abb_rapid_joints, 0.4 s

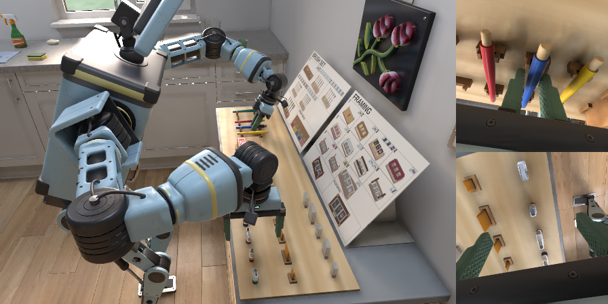R joints 137 82 -108 114 -86 91 -57, 411 -438 958, 0 1 -100, -100 1 0, 110. L joints 127 28 -123 75 -57 86 37, 513 219 879, -42 0 -91, -1 -100 0, 20. Torso joints 410. Base. Camera 318 -989 1559, 6 83 -55, 100 -9 -2
T_ROB_R: MoveAbsJ [137.2,82.1,-108.3,114.5,-85.8,90.8,-57.4], vmax, fine, tool0;
T_ROB_R: g_MoveTo 110.0;
T_ROB_L: MoveAbsJ [127.1,27.7,-122.8,75.4,-56.7,85.6,37.0], vmax, fine, tool0;
T_ROB_L: g_MoveTo 20.1;
Set_torso [409.7];
Set_base [0.0,0.0,0.0];

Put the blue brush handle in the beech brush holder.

T_ROB_L: MoveAbsJ [127.2,27.7,-122.7,75.4,-56.5,85.9,37.0], vmax, fine, tool0;
T_ROB_L: g_MoveTo 0.0;
Set_base [-0.3,0.2,0.0];
